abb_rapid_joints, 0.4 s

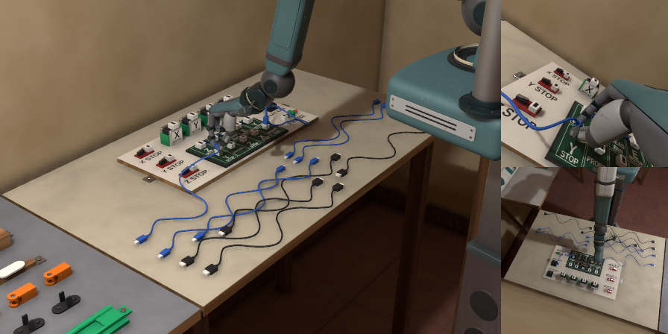R joints -20 66 102 -34 15, 600 227 54, 11 21 -97, 98 14 14, 1, tips 17 35 125, 16 57 125, 7 45 63. Torso joints 836. Base. Camera -654 1175 867, 67 -56 -49, -65 -76 -1
MoveAbsJ [-20.5,65.7,102.1,-34.1,15.1], vmax, fine, tool0;
g_MoveTo 1.2;
Set_thumb [16.8,34.7,124.7];
Set_index [16.4,56.7,124.8];
Set_middle [6.6,45.2,62.7];
Set_torso [836.3];
Set_base [0.0,0.0,0.0];

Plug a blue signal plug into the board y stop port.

MoveAbsJ [-19.5,64.5,99.0,-22.9,14.6], vmax, fine, tool0;
g_MoveTo 0.0;
Set_thumb [16.9,48.8,120.3];
Set_index [18.2,44.1,120.0];
Set_middle [6.6,45.2,62.6];
